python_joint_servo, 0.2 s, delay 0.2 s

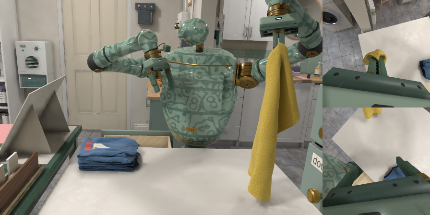R joints 107 41 -66 121 136 -100 40, 411 -70 1127, 14 45 -88, 97 -25 2, 110. L joints 146 50 -95 88 140 -125 72, 531 329 1293, 50 9 -86, -9 -98 -15, 3. Torso joints 276. Base. Camera 1473 256 1346, -92 -29 -26, -31 95 3
right.servo_j([1.870, 0.715, -1.155, 2.115, 2.369, -1.752, 0.692])
right.gripper.move(0.110)
left.servo_j([2.552, 0.878, -1.659, 1.538, 2.439, -2.183, 1.263])
left.gripper.move(0.003)
torso.move(0.276)
base.move(0.000, 0.000, 0.000)

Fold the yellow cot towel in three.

right.servo_j([1.869, 0.717, -1.154, 2.115, 2.368, -1.752, 0.691])
left.servo_j([2.552, 0.876, -1.660, 1.537, 2.439, -2.183, 1.265])
left.gripper.move(0.005)
base.move(0.000, 0.000, -0.001)
